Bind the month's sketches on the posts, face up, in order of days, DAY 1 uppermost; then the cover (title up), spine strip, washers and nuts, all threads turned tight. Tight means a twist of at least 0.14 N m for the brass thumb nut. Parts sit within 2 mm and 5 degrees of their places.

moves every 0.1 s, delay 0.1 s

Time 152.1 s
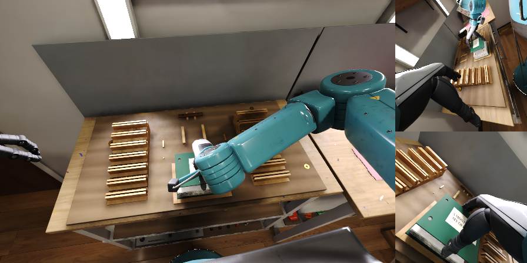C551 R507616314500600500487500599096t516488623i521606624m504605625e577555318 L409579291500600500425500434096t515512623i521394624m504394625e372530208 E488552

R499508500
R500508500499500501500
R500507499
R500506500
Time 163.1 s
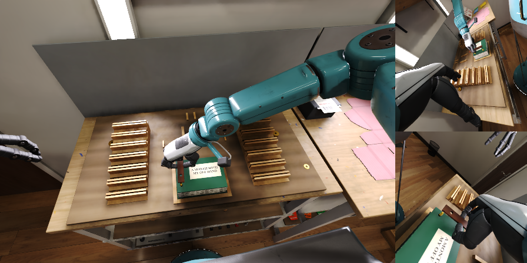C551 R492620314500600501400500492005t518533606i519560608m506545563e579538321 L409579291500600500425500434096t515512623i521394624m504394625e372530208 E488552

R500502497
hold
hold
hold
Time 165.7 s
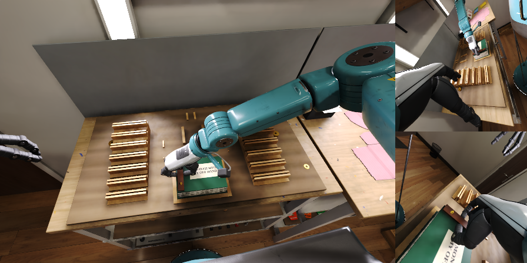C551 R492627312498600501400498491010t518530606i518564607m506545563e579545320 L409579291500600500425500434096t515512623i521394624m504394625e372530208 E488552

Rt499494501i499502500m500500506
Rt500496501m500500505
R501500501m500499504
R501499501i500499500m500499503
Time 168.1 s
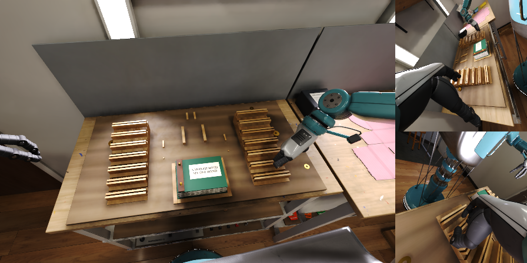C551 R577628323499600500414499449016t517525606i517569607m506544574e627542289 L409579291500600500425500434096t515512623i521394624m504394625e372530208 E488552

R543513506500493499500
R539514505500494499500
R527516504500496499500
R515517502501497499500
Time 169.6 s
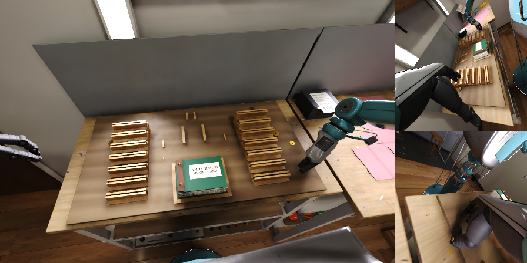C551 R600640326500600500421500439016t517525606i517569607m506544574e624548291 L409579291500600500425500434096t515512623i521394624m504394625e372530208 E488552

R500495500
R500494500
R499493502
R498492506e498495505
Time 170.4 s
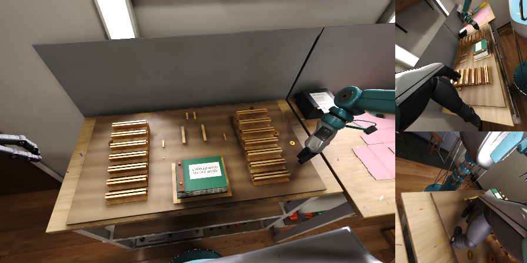C551 R598634334500600501421500439016t517525606i517569607m506544574e621546295 L409579291500600500425500434096t515512623i521394624m504394625e372530208 E488552

R493509527
R497514513
R500513504
R500510501
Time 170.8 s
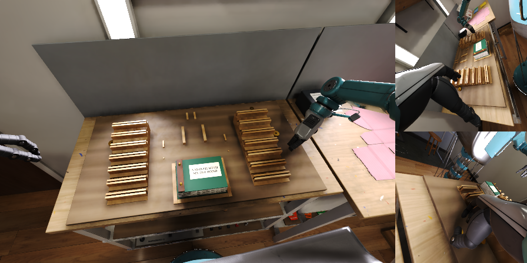C551 R596637346500600499421499439016t517525606i517569607m506544574e608553305 L409579291500600500425500434096t515512623i521394624m504394625e372530208 E488552

R500505500
R500502500
hold
hold
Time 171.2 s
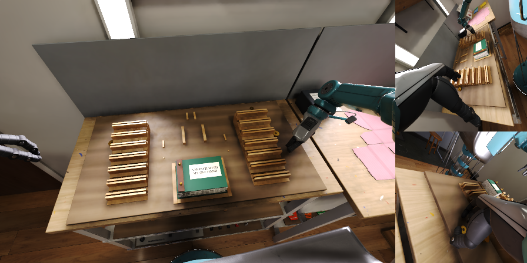C551 R596640346500600500421500439016t517525606i517569607m506544574e606556306 L409579291500600500425500434096t515512623i521394624m504394625e372530208 E488552

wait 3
R500499500
R500497500
R500495500
R500494500
R500493500500502500500
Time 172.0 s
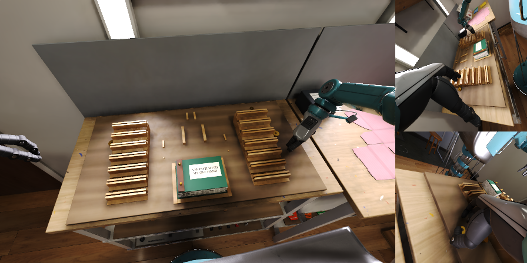C551 R596639346500600500421500439016t517525606i517569607m506544574e607555305 L409579291500600500425500434096t515512623i521394624m504394625e372530208 E488552

R500493501500504500500
R500494502500510500500e508492496
R500496503500518500500e512492492
R500497503500524500500e517493487
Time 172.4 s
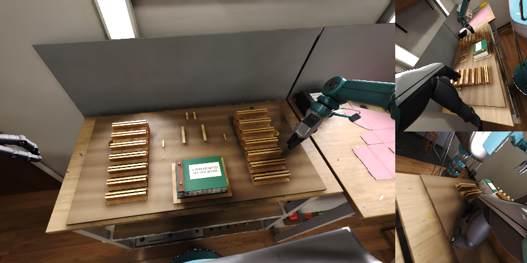C551 R596636347500600500417500445016t517525606i517569607m506544574e610552304 L409579291500600500425500434096t515512623i521394624m504394625e372530208 E488552

R500497503500527500500
R500497504500529500500
R500497505500529501500
R500498504501529501500
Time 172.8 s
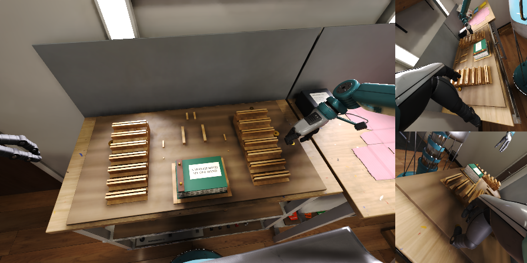C551 R595635348501600500402501481016t517525606i517569607m506544574e618549298 L409579291500600500425500434096t515512623i521394624m504394625e372530208 E488552

R500499504501528500500e516490483
R500500504500526500500
R500502504500523500500
R500508502500516500500
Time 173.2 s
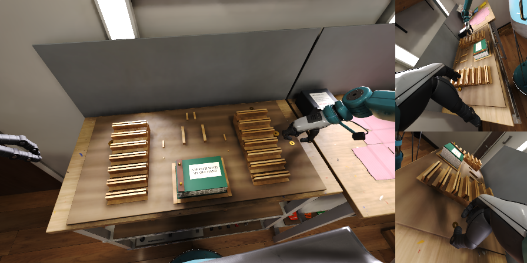C551 R595634350500600500403500522016t517525606i517569607m506544574e624546291 L409579291500600500425500434096t515512623i521394624m504394625e372530208 E488552

R500513501500509500500
R500513500
R500510500e498509500
R500505500e500507498
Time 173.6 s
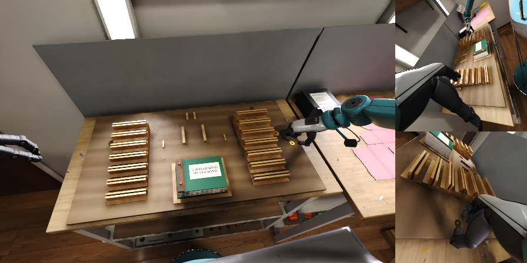C551 R595639351500600499408500538016t517525606i517569607m506544574e625547289 L409579291500600500425500434096t515512623i521394624m504394625e372530208 E488552

hold
R500500500
R500500500
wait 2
R500502500t501504500i501496500
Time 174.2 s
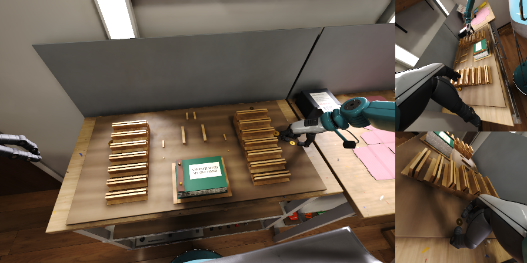C551 R596640351500600500407500538016t517525606i517569607m506544574e625549289 L409579291500600500425500434096t515512623i521394624m504394625e372530208 E488552

R499503500
Ri500496501
Rt500503500i500496501
R501503499500500500500i500496501
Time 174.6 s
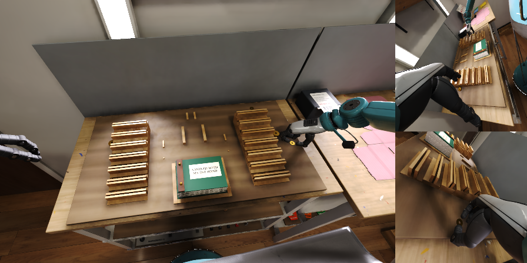C551 R595640351500600500407500538011t518528606i518565607m506544574e625549289 L409579291500600500425500434096t515512623i521394624m504394625e372530208 E488552

R501503499t500502500i500496500
Rt500503500i500496500
Rt500503500i500496500
Rt500503500i500496501
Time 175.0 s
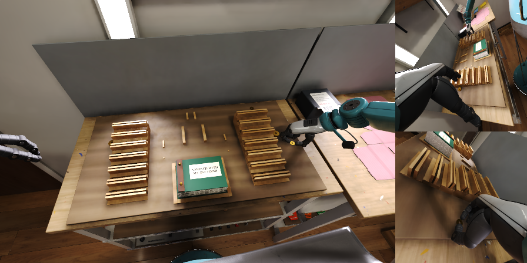C551 R595640351500600500408500538005t517532606i518561607m506544574e625549289 L409579291500600500425500434096t515512623i521394624m504394625e372530208 E488552

Rt500499500i500500501
R501501499t500501499i500499499m500500499
R501499499t500502498i500498498m500500497
R501495500t501503499i501497499
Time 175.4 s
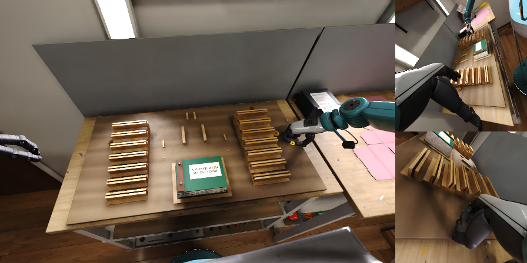C551 R595640351500600500407500538005t517532606i518560607m506544574e625549289 L409579291500600500425500434096t515512623i521394624m504394625e372530208 E488552

R499489500m500500497
R493478498t500502499m500500497
R486467496500499500500t499501499i500498499m500500497
R477458494500498500500m500500497
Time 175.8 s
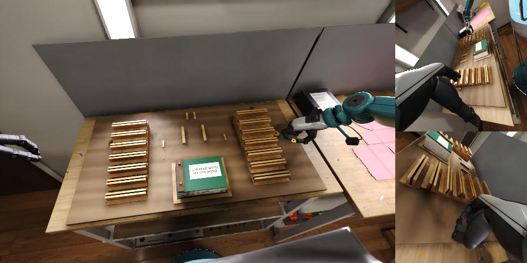C551 R593633350500600500407500538005t518532606i519560608m506544570e627546287 L409579291500600500425500434096t515512623i521394624m504394625e372530208 E488552

R470455492500498500500
R460465490500497500500
R450480487500496501500
R443492485499496501500
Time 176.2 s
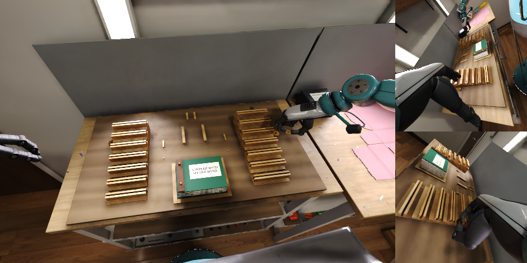C551 R578617346501600501406500534005t518532606i518560608m506544567e631540283 L409579291500600500425500434096t515512623i521394624m504394625e372530208 E488552

R440498484499496500500
R439500484500496500500
R438500484500496501500e481499527
R438500484500496501500
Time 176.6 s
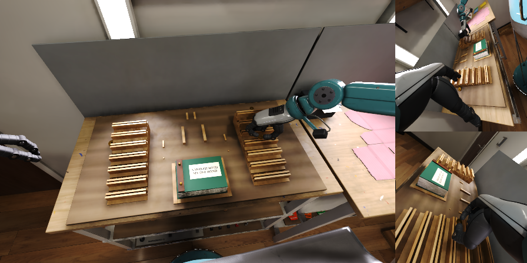C551 R553616339501600500404500528005t518532606i518560608m506544567e626540290 L409579291500600500425500434096t515512623i521394624m504394625e372530208 E488552

R439500484500496500500
R440500484500496500500
R442501484500496501500
R445501485500496501500e463505527
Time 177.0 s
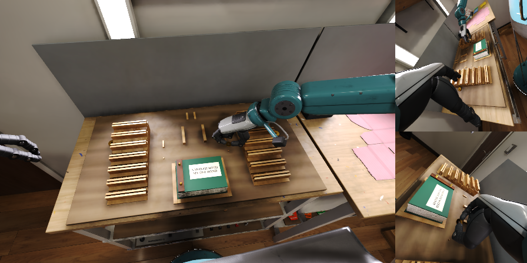C551 R526616332501600500402501522005t518532606i518560608m506544567e614540303 L409579291500600500425500434096t515512623i521394624m504394625e372530208 E488552

R448502487500496501500e460504525
R450502487500497500500
R452503487500497500500
R457505489500497501500
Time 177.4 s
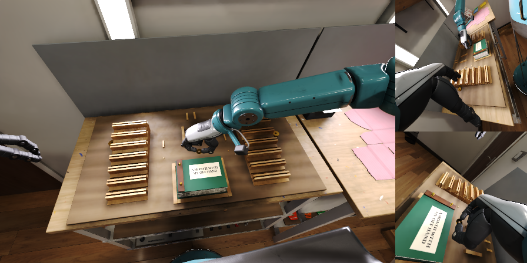C551 R504617326501600500401501516005t518532606i518560608m506544567e597543314 L409579291500600500425500434096t515512623i521394624m504394625e372530208 E488552

R465506491500497501500
R479507494
R491507498
R498505499
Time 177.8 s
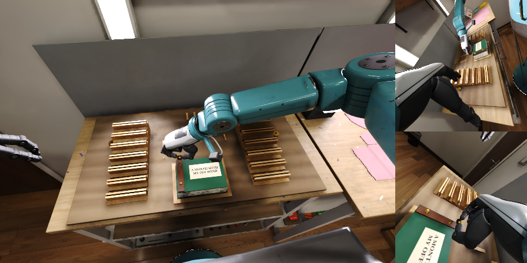C551 R491620323500600500401500513005t518532606i518560608m506544567e584548318 L409579291500600500425500434096t515512623i521394624m504394625e372530208 E488552

R500502500
hold
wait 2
R501501498
R501502495
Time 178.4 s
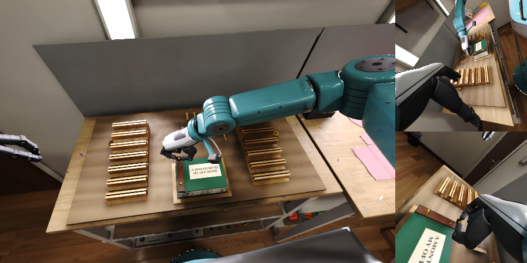C551 R491621323500600500401500513005t518532606i518560608m506544567e583549318 L409579291500600500425500434096t515512623i521394624m504394625e372530208 E488552

R501503494500500501500
R501503494
R500503496
R500504498
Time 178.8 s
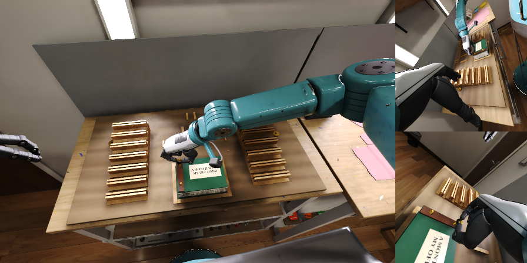C551 R491622321499600500401499513005t518532606i518560608m506544567e584550318 L409579291500600500425500434096t515512623i521394624m504394625e372530208 E488552

R500504500
R500504500
R500505500
R500505500
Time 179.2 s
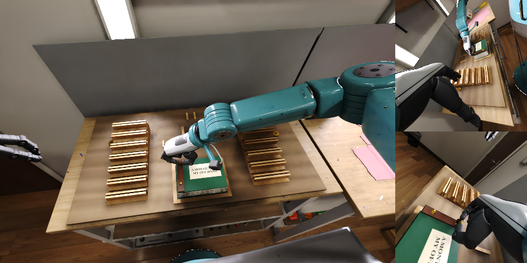C551 R491623320499600500401499513005t518532606i518560608m506544567e584551318 L409579291500600500425500434096t515512623i521394624m504394625e372530208 E488552

R500504500
R500503500
R500502500
hold
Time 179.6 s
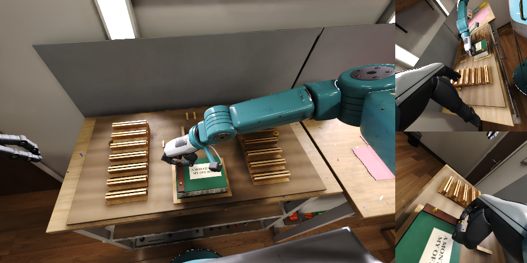C551 R491625320499600500401499513005t518532606i518560608m506544567e583552317 L409579291500600500425500434096t515512623i521394624m504394625e372530208 E488552

hold
R500500500
Rt500501500i500499500
Rt500499500i500501500
Rt500498500i500502500
Rt500497500i500503500
Rt499493501i499507500m500500503
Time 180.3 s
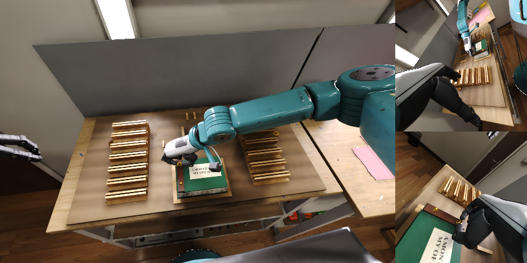C551 R491625320499600500401499513006t518532606i518561608m506544567e583553317 L409579291500600500425500434096t515512623i521394624m504394625e372530208 E488552

Rm500500505
Rt499496500m500500505
Rm500500504
Ri500501500
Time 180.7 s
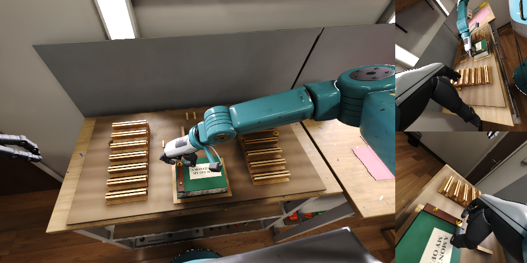C551 R491625320499600500401499513016t517525607i517568608m506544572e583553317 L409579291500600500425500434096t515512623i521394624m504394625e372530208 E488552

hold
R500499500
R500497500
R500494500
R500492500
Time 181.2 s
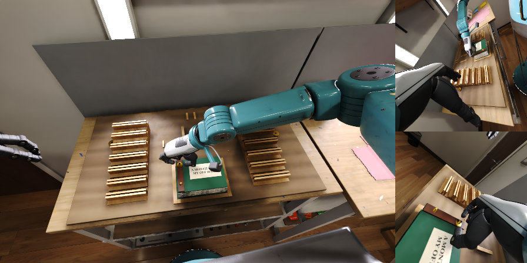C551 R491625320499600500401499513016t517525606i517569608m506544574e583552317 L409579291500600500425500434096t515512623i521394624m504394625e372530208 E488552

R500488500e502490502
R502484501500501500500e504488502
R508480508500507500500e511489499
R515478515500514500500e518491496
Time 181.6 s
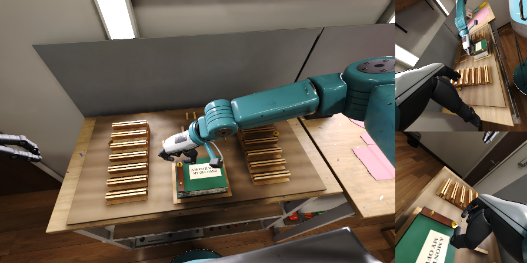C551 R491620320499600500401499514016t517525606i517569608m506544574e584549318 L409579291500600500425500434096t515512623i521394624m504394625e372530208 E488552

R524485525500521500500e524496492
R531495532500527500500e526503489
R534500535500531500500e524506488
R535501535499532500500e521506489
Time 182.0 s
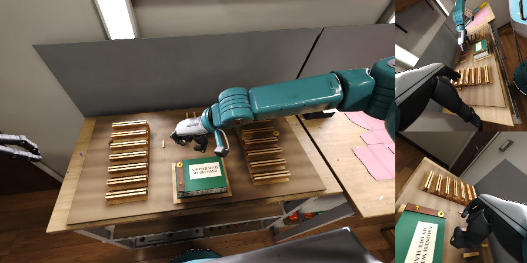C551 R501613330499600501409499542016t517525606i517569608m506544574e594547315 L409579291500600500425500434096t515512623i521394624m504394625e372530208 E488552

R534500535499531500500e518505490
R534500536500531500500e513503492
R534500536500531500500e509502494
R535500535500531500500e506502496
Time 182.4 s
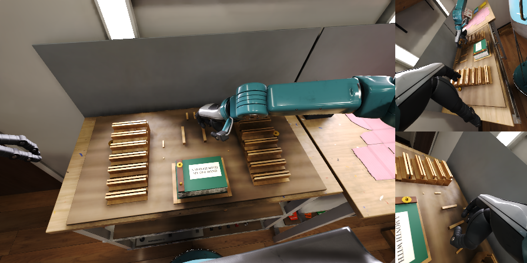C551 R516614346498600500438499579016t517525606i517569608m506544574e602549311 L409579291500600500425500434096t515512623i521394624m504394625e372530208 E488552

R535500535500531500500e503502498
R534500535500531500500e500501500
R534500535500531500500
R534500535500531500500
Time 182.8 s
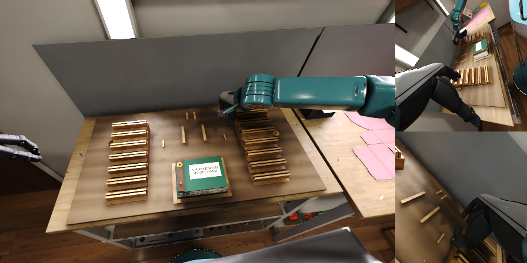C551 R531613361498600500481500598016t517525606i517569608m506544574e603549309 L409579291500600500425500434096t515512623i521394624m504394625e372530208 E488552

R534500535500531500500
R534502535500531499500
R532508533500530499500
R530516531501528500500e480506508
